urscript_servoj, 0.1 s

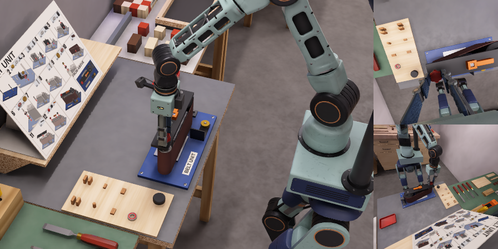R joints 15 29 35 108 -22 49 -151, 479 107 166, 0 0 -100, 5 -100 0, 34. Torso joints 404. Base. Camera 96 1234 1400, 19 -68 -71, -95 -30 3
servoj([0.2536, 0.5025, 0.6126, 1.8911, -0.3794, 0.8606, -2.6415])
rq_move(191)
set_torso([0.404])
set_base([0.000, 0.000, 0.0000])

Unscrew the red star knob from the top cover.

servoj([0.3825, 0.5544, 0.7849, 1.8953, -0.5009, 0.8933, -2.9444])
rq_move(165)
set_base([0.000, 0.000, -0.0001])
